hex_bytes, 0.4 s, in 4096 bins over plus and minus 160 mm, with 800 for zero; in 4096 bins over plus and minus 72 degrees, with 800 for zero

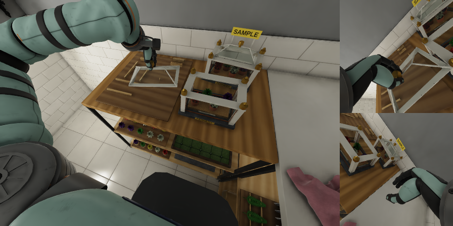R 401 208 150, 0 100 0, 13 0 99, 29, tips 13 19 105, 18 60 105, 3 60 106. L -83 256 381, 0 100 0, -18 0 -98, 7, tips 13 -29 103, 20 -50 104, 5 -48 105. Base. Head 20 47. Camera 494, -5 83 55, 100 6 0

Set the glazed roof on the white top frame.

800803801800800800A4D800800800800800800800800800C5579C6B27FA7FF867FFF7F681B81A8087EB80C8067DE80F800800800800800
